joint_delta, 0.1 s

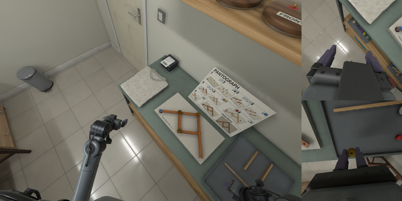R joints 50 98 -107 128 -37 -26 -41, 156 -436 102, 0 0 -100, -54 -84 0, 25. L joints -27 -1 4 132 -5 -77 2, 369 260 157, 47 2 -88, 1 -100 -2, 94. Torso joints 569. Base. Camera 220 14 860, 42 10 -90, 23 -97 0

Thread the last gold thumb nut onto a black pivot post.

R521430547485418496495475 L500499501500499500499500 B500500500
